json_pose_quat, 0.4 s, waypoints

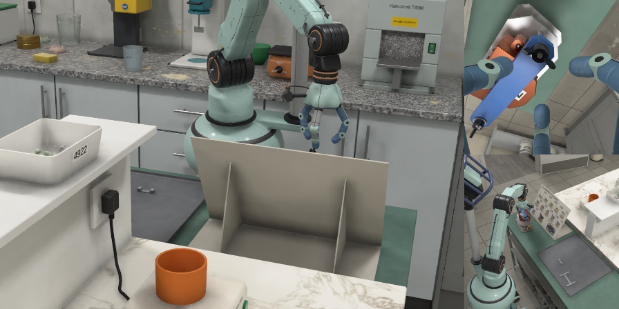R 377 365 194, 0 0 -100, -100 6 0, 60, tips 0 -39 143, 33 19 142, -33 19 142. Base. Camera 1974 621 741, -90 -27 -35, -30 95 3
{"arm": {"position": [0.377, 0.365, 0.194], "rotation": [0.000, -0.684, 0.729, 0.001], "gripper": 0.060, "thumb": [0.000, -0.039, 0.143], "index": [0.033, 0.019, 0.142], "middle": [-0.033, 0.019, 0.142]}, "base": [0.000, 0.000, 0.000]}

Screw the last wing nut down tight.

{"arm": {"position": [0.386, 0.353, 0.193], "rotation": [0.000, -0.800, 0.599, 0.001], "gripper": 0.051, "thumb": [0.000, -0.037, 0.140], "index": [0.029, 0.017, 0.135], "middle": [-0.030, 0.017, 0.135]}}
